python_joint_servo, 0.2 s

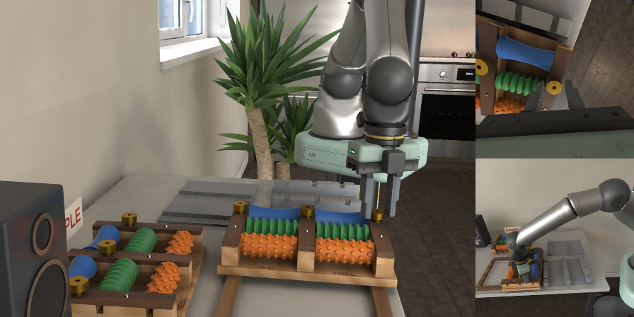R joints -39 48 -10 74 9 58 -25, 569 348 91, 0 0 -100, -79 61 0, 35. Torso joints 478. Base. Camera 1411 676 409, -77 -58 -26, -61 80 2
arm.servo_j([-0.682, 0.845, -0.174, 1.294, 0.158, 1.013, -0.428])
arm.gripper.move(0.035)
torso.move(0.478)
base.move(0.000, 0.000, 0.000)

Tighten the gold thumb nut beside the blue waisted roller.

arm.servo_j([-0.614, 0.838, -0.059, 1.292, 0.057, 1.012, -0.828])
